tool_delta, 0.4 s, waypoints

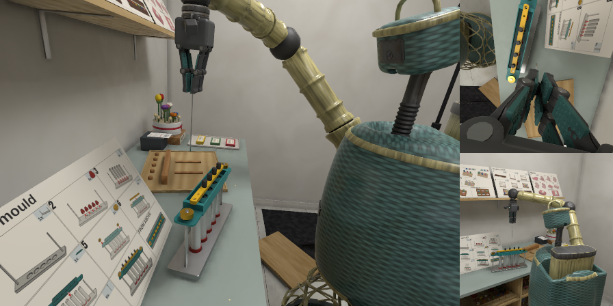R -88 63 641, -1 100 2, -96 -2 27, 8. Base. Camera 474, 3 35 94, 100 -8 0

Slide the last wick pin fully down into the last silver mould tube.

R613431530502501498492 B500500500
